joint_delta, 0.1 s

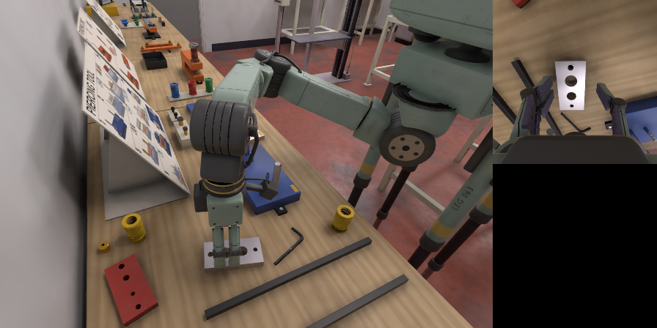R joints 50 104 -78 105 -74 98 -105, 697 37 51, 1 -1 -100, -30 -95 0, 76. Torso joints 584. Base. Camera 792 313 477, -33 -69 -64, -91 41 3

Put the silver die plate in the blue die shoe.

R497500501511503498508500 B500500500
